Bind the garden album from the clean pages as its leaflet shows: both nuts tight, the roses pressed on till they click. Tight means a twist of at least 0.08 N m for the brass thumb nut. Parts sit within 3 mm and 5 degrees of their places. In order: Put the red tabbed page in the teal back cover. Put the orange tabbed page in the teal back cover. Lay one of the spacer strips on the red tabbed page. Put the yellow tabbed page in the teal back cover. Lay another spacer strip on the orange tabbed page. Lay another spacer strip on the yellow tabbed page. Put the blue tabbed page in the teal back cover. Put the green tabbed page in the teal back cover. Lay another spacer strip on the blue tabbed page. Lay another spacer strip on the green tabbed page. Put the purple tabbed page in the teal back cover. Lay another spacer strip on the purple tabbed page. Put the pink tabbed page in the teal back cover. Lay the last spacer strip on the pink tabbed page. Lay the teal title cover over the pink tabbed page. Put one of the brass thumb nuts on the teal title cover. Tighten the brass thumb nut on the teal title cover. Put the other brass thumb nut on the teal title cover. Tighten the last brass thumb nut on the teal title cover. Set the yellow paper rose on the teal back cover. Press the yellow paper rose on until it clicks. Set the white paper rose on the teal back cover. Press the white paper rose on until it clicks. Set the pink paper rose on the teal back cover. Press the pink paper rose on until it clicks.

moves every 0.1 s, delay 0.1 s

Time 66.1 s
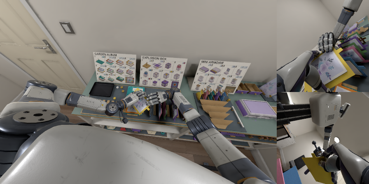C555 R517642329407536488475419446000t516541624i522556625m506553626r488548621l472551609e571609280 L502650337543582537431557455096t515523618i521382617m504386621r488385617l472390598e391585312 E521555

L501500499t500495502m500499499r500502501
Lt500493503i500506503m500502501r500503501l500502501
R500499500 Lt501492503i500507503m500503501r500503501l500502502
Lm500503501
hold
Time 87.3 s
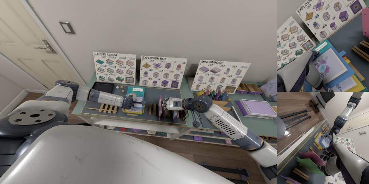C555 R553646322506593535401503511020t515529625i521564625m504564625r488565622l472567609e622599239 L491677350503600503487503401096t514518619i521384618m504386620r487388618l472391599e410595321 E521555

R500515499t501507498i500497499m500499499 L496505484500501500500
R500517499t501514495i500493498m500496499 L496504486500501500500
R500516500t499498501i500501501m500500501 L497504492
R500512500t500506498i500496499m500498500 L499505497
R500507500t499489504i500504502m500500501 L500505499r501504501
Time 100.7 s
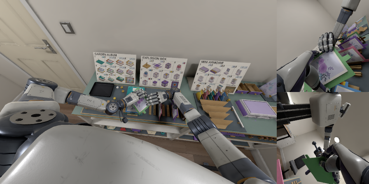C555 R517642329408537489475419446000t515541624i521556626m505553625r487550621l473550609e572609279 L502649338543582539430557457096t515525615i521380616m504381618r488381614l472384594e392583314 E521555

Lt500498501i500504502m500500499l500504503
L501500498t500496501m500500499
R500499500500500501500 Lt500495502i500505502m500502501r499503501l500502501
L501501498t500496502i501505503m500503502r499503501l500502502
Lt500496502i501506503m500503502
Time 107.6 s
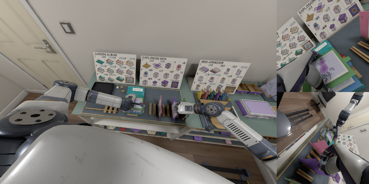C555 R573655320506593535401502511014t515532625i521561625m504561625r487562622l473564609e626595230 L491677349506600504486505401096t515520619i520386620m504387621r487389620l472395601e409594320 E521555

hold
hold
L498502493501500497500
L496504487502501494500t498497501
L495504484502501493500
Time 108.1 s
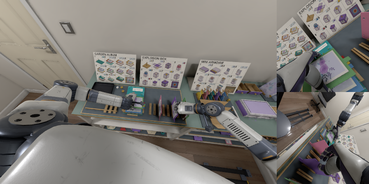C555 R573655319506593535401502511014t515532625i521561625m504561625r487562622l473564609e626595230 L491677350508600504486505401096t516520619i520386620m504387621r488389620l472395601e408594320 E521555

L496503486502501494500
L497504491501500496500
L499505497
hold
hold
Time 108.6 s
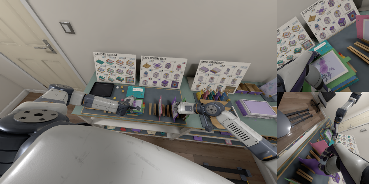C555 R573655320506593535401502511014t515532625i521561625m504561625r487562622l473564609e626595230 L489679344516598507486509401096t515520619i520386620m504387621r488389620l472395601e404596316 E521555

hold
L500500499
L500502499
L500503500
L500504500
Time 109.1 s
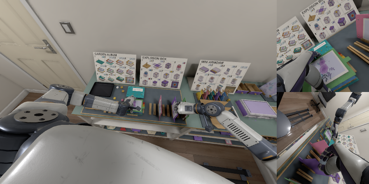C555 R573655320506593535401502511014t515532625i521561625m504561625r487562622l473564609e626595230 L490680344516598507486509401096t515520619i520386620m504387621r488389620l472395601e404596316 E521555

L500505500i501504501e502500502
L500506500
L500505500
hold
hold
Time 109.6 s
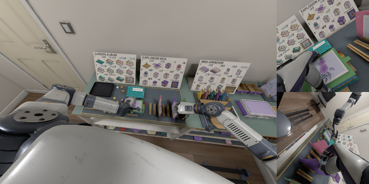C555 R573655319506593535401502511014t515532625i521561625m504561625r487562622l473564609e626595230 L490682344516598507486509401096t515520619i521386619m504387621r488389619l472395601e405597316 E521555

hold
L500506500
L500512500t499498500i500502501r500503501l499500500
L500512500t499499500m500499500r500502501
L500507500t499500500
Lt499500500
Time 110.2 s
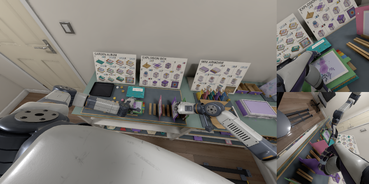C555 R573655320506593535401502511014t515532625i521561625m504561625r487562622l473564609e626595230 L490686344516599507485509401096t515520618i521386619m504387621r488389619l472394601e406598315 E521555

Lr500502501
Lt500499500i500501500r500501500
Lt500501500i500499499m500499499r500499499l500499499
Lt501503499i500496498m500497498r500497498l500497498
Lt505505497i500494496m500494496r500495497l500494496
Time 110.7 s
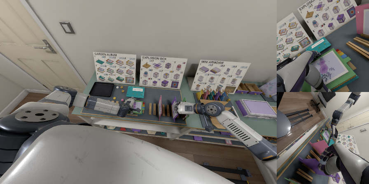C555 R573655320506593535401502511014t515532625i521561625m504561625r487562622l473564609e626595230 L490686344516598507485509401096t515521618i521386619m504386621r488388619l471394601e406599315 E521555

Lt499506496i500494496m500493496r500491494l500489492
Lt496504497m500495497r500492494l500491492
Lt497501498
L500498501
L500488501t501500500l500499499
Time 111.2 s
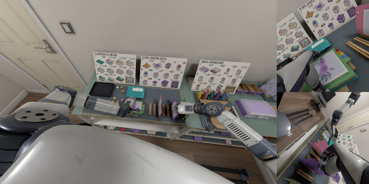C555 R573655320506593535401502511014t515532625i521561625m504561625r487562622l473564609e626595230 L490686344516598507486509401096t514528614i521379614m504378616r487378612l472383592e406599315 E521555

L498475500
L490464500500499503500e485479505
L477462500499498506500e480472504
L461473501498497508500e474471498
L448490502497496509500e471473491
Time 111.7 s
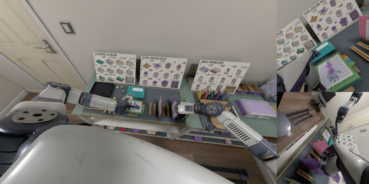C555 R573655320506593535401502511014t515532625i521561625m504561625r487562622l473564609e626595230 L485673344512599507487508401096t515528614i521379614m504378616r488377611l471382591e401591317 E521555

L441500502497495509500e472475487
L440502502498495509500
L442508501498496510500
L443514502498496510500
L444518502498496509500
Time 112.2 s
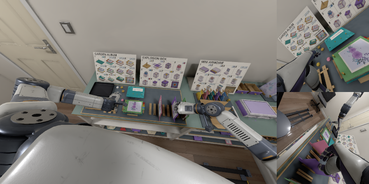C555 R573655320506593536401502511014t515532625i521561625m504561625r487562622l473564609e626595230 L456672345496600503494503400096t515528614i521379614m504378616r488377611l471382591e387579310 E521555

L446519502498496508500
L455516501498497506500
L468511501499498504500
L484506500
hold
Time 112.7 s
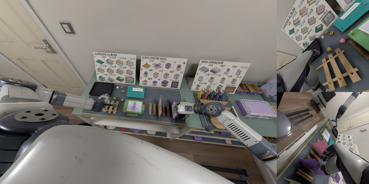C555 R573655320506593535401502511014t515532625i521561625m504561625r487562622l473564609e626595230 L431680346483599499499499400096t515528614i521379614m504378616r488377611l471382591e381574305 E521555

L500500500
hold
R500501500 L500501500t500499501i500501501m500501501r500502502l500502502
R500507501 L500506500t500497501i500503501m500502500e504503504
R501514502 L500512500501500500500t500499500i500501500m500501500e506506506
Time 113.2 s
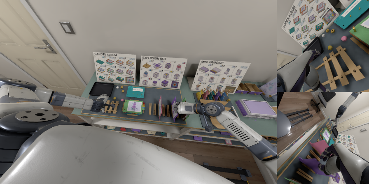C555 R573655320506593536401502511014t515532625i521561625m504561625r487562622l473564609e626595230 L429681346483599499500499400096t515527614i521379615m504379616r488378612l472383592e381574304 E521555

R501520501 L500514501t500498501i500502501m500502501e506509504
R500521500 L500514500t500500501i500500501m500500501e505510502
R500517500 L500511500
R500511500 L500508500t500501500
L500505500
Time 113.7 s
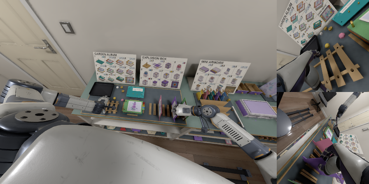C555 R573664320506593535401502511014t515532625i521561625m504561625r487562622l473564609e624599230 L429687346483599500500500400096t515525616i521381616m504380617r488379613l472384593e383577306 E521555

hold
R500500500
Rt500506500i500496500m500495500r500495500l500496500 Lt500497502i500507504m500506504r500506504l500504504
Lt500494503l500508507
Rt500506500i500495500m500495500r500495500l500496500 Li500506504m500506504r500506504l500504503
Rt500506500i500495500m500495500r500494500l500496500 Li500504503m500505503r500505503l500505503
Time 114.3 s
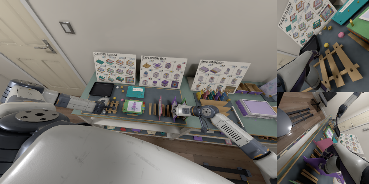C555 R573665320506593535401502511007t515536625i521559625m504558625r487558622l473561609e624599230 L429688346483599500500500400096t515523617i521386619m504384620r488384616l471387596e384578306 E521555

Rt500506500i500495500m500494500l500496500 Lt500499500i500501500m500501500r500506503l500504502
Rt500501499m500500499r500498500l500496500 Lt500500499i500502500r500504502
Rt502520492i499492497m500496497r501497499l500495500 Lt500499501i500504502m500502501r500505502l500501501
Rt505536481i499485492m501491495r501495498 Lt500497502i500504502m500503502
Rt507546472i499478488m501487494r501493497l500497500 L500500500
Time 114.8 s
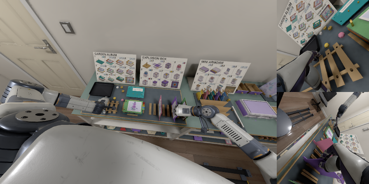C555 R573665320506593535401502511001t515538625i521554626m504555625r487554622l472554609e624599230 L429688346483598500500500400096t515522617i521387620m504386621r488391620l473396603e384578306 E521555

L500500500i500503501
R499498500t506543473 L500499500
R499494500m500487493r501492496 L500496500
R500488500t507543473 L500492500
R500478500 L500484500
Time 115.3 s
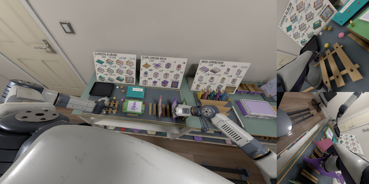C555 R573664320506593535401503511000t515541624i520554625m504555625r487554622l472551609e624599230 L429687346483598500500500400096t515521619i521387620m504389623r488393621l472396602e383578306 E521555

R500467500500501500500 L504477500
R500457500i500476487r501495498 L519474500
R500451500t505541474i500473486m503489494r500499500 L536477501
R501451501 L549486501
R501455500 L554495501e528523522
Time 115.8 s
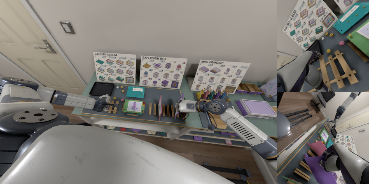C554 R573646320507593536401503511000t517543624i520557626m502553625r488550620l472551609e628593230 L437677346483599500500500400096t515521619i521387620m504389623r488393621l472396602e383575307 E521555

R501464500 L556500501500500500500e534527524
R500476500t503540474i498472485r501498499 L553500501e535526521
R500488500 L543500501e529522515
L531500500e522514511
L517500500
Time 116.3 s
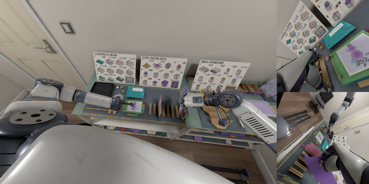C555 R573630320506593535401503511000t517543624i521557626m502553625r488550621l472551609e631587231 L463676346483599500500500400096t515521619i521387620m504389623r488393621l472396602e398587317 E521555

Rt502540475m503488493
R499500500
hold
hold
hold
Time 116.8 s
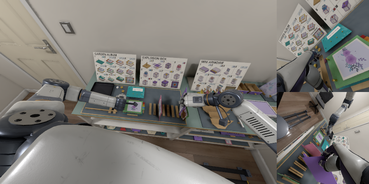C555 R573630320506593535401502511000t518543624i522557626m507554625r488550620l472551609e631587231 L467675346483599500500500400096t515521619i521387620m504389623r488393621l472396602e401589318 E521555

L507502499501501498500
L513504499501501496500
L510505499500501496500
Rt500540475r500499500 L504505500
L500505500
L500505500
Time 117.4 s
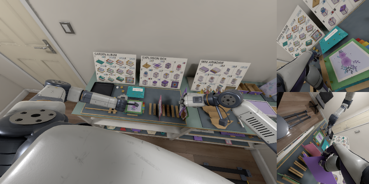C555 R573630320506593535401502511000t518543624i522557626m507554625r488550621l472551609e631587231 L471677346487599501498501400096t515521619i521387620m504389623r488393621l472396602e402591318 E521555

L500505500
L500505500
hold
hold
hold
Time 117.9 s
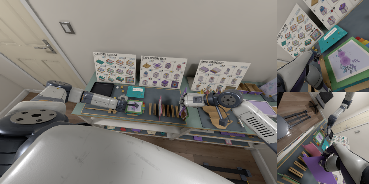C555 R573630320506593535401502511000t518543624i522557626m507554625r488550621l472551609e631587231 L471680346487599501498501400096t515521619i521387620m504389623r488393621l472396602e403592318 E521555

R492499500500497503500 L500509500
R484498499500494506500 L500516500
R477498499500491511500t499539476r500498499 L500513500
R475499499500489515500 L500505500t500499500
R476500500500487517500 Lt500499500i500501500
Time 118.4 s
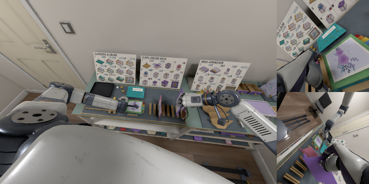C555 R567629320496593535400494504000t518543624i522557626m507554625r488550621l472551609e629589233 L471684346487599501499501400096t515521619i521387620m504389623r488393621l472396602e404594317 E521555

R478501501500486517500 L500498500t500501499i500499499m500499499r500499500l500499499
R480503502499486518500 L500486500t497503498i500497498m500496498r500496499l500497498
R481505504499486518500 L500472500501501500500t500506497i500495497m500494497r500494497l500494496e491486503
R482506505500486518500 L501458499506509497500t499508495i500491493m500489492r500488492l499488490e481477500
R481507505500486518500 L502450496511517494500t499505496i500494495e472471494
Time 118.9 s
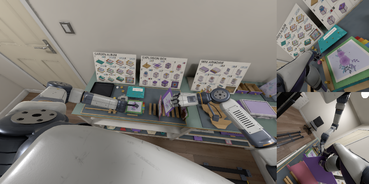C555 R554630320460587529409464481000t517543624i522557626m507554625r488550621l472551609e622598238 L471679346487599501498501400096t513524616i521384618m504385621r488390620l472392600e403592318 E521555

R480508506500486517500 L505451493514523493500t501502498r500491494l499493494
R479509508500486517500 L509457491515525492500r500495496l499495495
R478511509499487517500 L514466489515525492500l499496496
R476512510499486517500 L519470488515525492500
R473513510500486517500 L523474486515525492500
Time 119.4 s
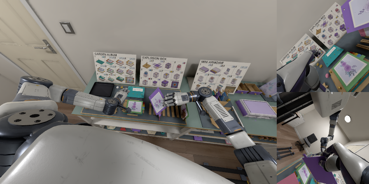C555 R543634323429569515432438461000t517543624i522557626m507554625r488550621l472551609e609608251 L475656344504596527463526411096t515529613i521378613m504377614r488377611l472383592e389579313 E521555

R469514511500486517500 L526478484515525492500
R464515511499487517500e451502542 L529481482515525491500
R461513511500488515500e447495544 L532483482515524491500
R464511509500490512500e449491539 L531486483512520493500
R472508505500493508500t498539476i497472484m498486492 L526490486509514495500
